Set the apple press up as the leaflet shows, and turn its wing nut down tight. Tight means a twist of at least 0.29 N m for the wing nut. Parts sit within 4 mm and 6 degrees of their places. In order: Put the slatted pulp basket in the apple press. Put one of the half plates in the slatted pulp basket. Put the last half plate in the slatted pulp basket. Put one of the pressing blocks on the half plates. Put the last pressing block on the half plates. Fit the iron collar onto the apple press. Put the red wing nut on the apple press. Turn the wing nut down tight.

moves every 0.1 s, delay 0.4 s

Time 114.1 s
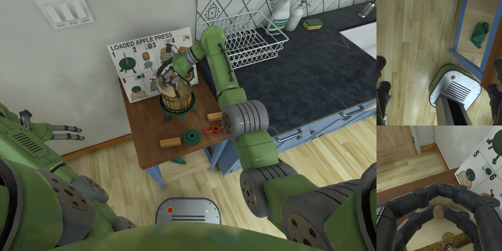C561 R472630380424564497497501600000t518494643i518505643m482512646r482486646e537594306 L379646312503599515587490548126t518574647i518426647m482426647r482574647e435611258 E500561

Rt500516491i500478487m500474486r500527486
Rt500524486i500467477m500462476r500538477
Rt500518489i500475483m500467480r500533481
Rt500511494i500484491m500475487r500524488
Rt500504498i500493497m500485494r500515494
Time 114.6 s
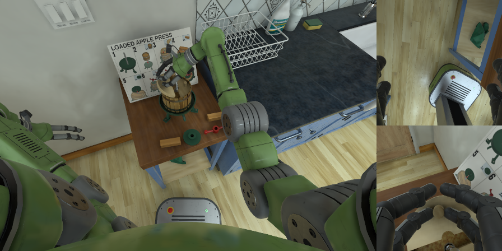C561 R472630380424564498498500600000t518492644i518506644m482513646r482486646e537595306 L379646312503599515587490548126t518574647i518426647m482426647r482574647e435611259 E500561

Rt500497501i500503502m500495498r500505498
Rt500496502i500505503m500496499r500503499
Ri500504502
Rt500504498i500494497m500488495r500512495
Rt500516492i500478487m500473486r500526487
Rt500524486i500467477m500462476r500538477
Rt500518490i500474483m500467480r500533481
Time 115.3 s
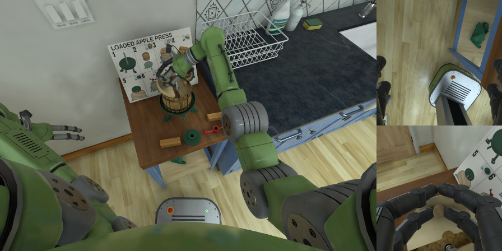C561 R472630380423564498498500600002t518490645i518508645m482513647r482485646e537595306 L379646312503599515587490548126t518574647i518426647m482426647r482574647e435611259 E500561

Rt501511494i500483490m500476487r500524488
Rt501504498i500493497m500485494r500515494
Rt500497501i500503501m500495498r500505498
Rt500495501i500505502m500497499r500503499
Rm500496498r500504499
Rt500504499i500494498m500488495r500512496
Rt500516492i500478488m500474486r500526487
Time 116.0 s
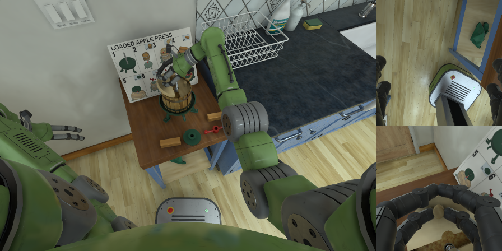C561 R472630380423564498498500600000t519493643i518505643m482512646r482486646e537595306 L379646312503599515587490548126t518574647i518426647m482426647r482574647e435611259 E500561

Rt500525486i500467477m500463476r500538477
Rt500518489i500474483m500467480r500533481
Rt500511494i500484490m500476487r500524488
Rt500504498i500493497m500485494r500515494
Rt500497501i500503501m500495498r500505498
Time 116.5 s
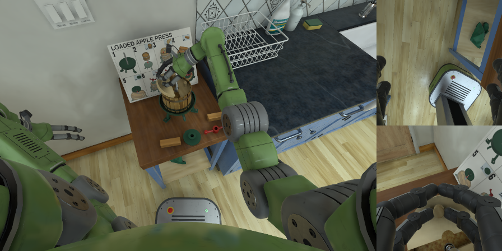C561 R472630380423564498498500600000t518494643i518504643m482512646r482486646e537595306 L379646312503599515587490548126t518574647i518426647m482426647r482574647e435611259 E500561

Rt500495502i500505502m500496499r500503499
Ri500504502
Rt500503499i500495498m500489496r500510496
Rt500515493i500479489m500475487r500525488
Rt500525486i500467478m500463477r500537478
Rt500519488i500474482m500466479r500534480
Rt500512493i500483490m500475487r500525487
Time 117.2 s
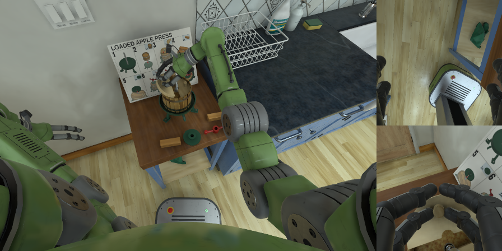C561 R472630380424564498498500600003t518490645i518509645m482513646r482485646e537595306 L379646312503599515587490548126t518574647i518426647m482426647r482574647e435611259 E500561

Rt500505497i500492496m500484493r500516493
Rt500498501i500502501m500494498r500506498
Rt500496501i500505502m500497499r500503499
hold
Rt500502499i500497499m500489496r500511496
Rt500514493i500481489m500475487r500525488
Rt500524486i500468478m500463476r500537477
